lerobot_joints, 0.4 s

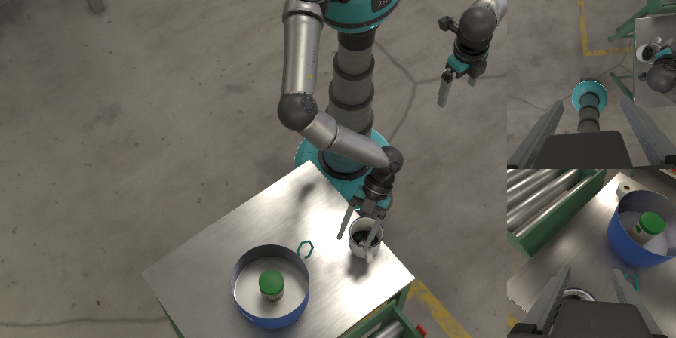R joints 81 47 -121 93 -136 79 -55, 444 -367 126, 25 -62 -75, -87 -49 11, 58. L joints 112 8 -89 78 111 -98 72, 398 -54 438, 0 0 -100, 0 -100 0, 80. Torso joints 419. Camera 956 -901 1803, -43 24 -87, 58 81 -7
{"right_j1.pos": 80.6, "right_j2.pos": 46.7, "right_j3.pos": -120.6, "right_j4.pos": 92.7, "right_j5.pos": -136.2, "right_j6.pos": 79.2, "right_j7.pos": -55.1, "right_grip.pos": 73, "left_j1.pos": 112.0, "left_j2.pos": 7.8, "left_j3.pos": -89.5, "left_j4.pos": 78.4, "left_j5.pos": 110.8, "left_j6.pos": -97.6, "left_j7.pos": 72.3, "left_grip.pos": 100, "t1.pos": 419.5}

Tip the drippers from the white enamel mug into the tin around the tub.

{"right_j1.pos": 78.2, "right_j2.pos": 33.7, "right_j3.pos": -118.8, "right_j4.pos": 88.5, "right_j5.pos": -134.3, "right_j6.pos": 87.5, "right_j7.pos": -51.2, "right_grip.pos": 63, "left_j1.pos": 112.0, "left_j2.pos": 7.7, "left_j3.pos": -89.5, "left_j4.pos": 78.4, "left_j5.pos": 110.8, "left_j6.pos": -97.6, "left_j7.pos": 72.3, "left_grip.pos": 100, "t1.pos": 419.5}
